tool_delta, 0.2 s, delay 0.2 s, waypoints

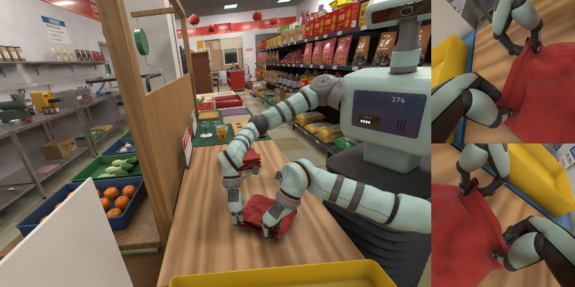R 33 489 530, 13 97 19, -20 22 -96, 2, tips 15 34 102, 19 48 104, 4 49 104. L 124 489 466, 14 97 18, 87 -21 44, 1, tips 11 -34 102, 14 -48 105, 3 -47 104. Base. Camera 1333, -4 37 93, 99 10 0

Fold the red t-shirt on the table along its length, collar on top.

R503488476493497500498t501521490i497484493m500493497 L504511476507497500499t505480491i502517493m501505498 B500500500
